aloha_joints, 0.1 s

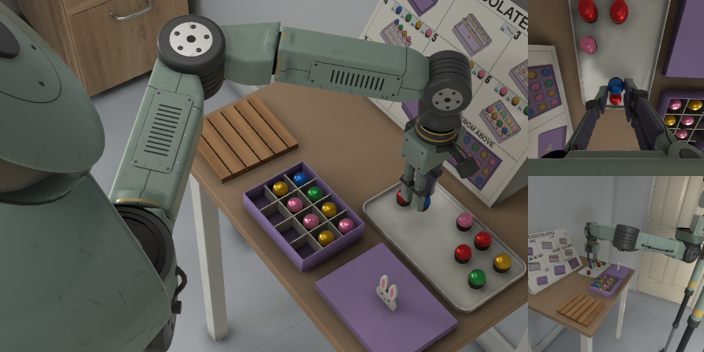R joints -51 102 95 95 79 83 46, 765 36 67, 1 0 -100, -100 -3 -1, 25. Torso joints 616. Base. Camera 99 -472 1054, 36 53 -76, 82 -57 0
[-0.892, 1.777, 1.665, 1.654, 1.379, 1.457, 0.795, 0.21, 0.616, 0.000, 0.000, 0.000]

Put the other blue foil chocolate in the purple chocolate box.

[-0.983, 1.798, 1.600, 1.773, 1.369, 1.474, 1.053, 0.19, 0.616, 0.000, 0.000, 0.000]
